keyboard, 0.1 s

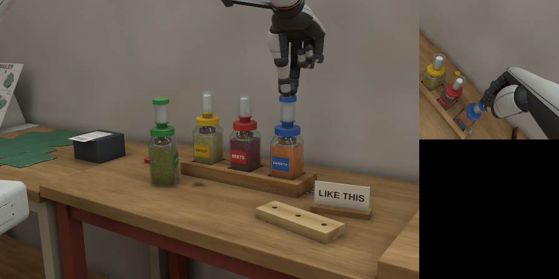R 171 151 1088, 4 100 9, 35 -9 93, 0, tips 22 60 176, 33 74 177, 9 73 177, -14 57 90, -30 57 81. Base. Camera 393, -1 24 97, 100 3 0

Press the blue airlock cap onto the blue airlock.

> w1 middle -1 -1 0 ring 0 0 -1
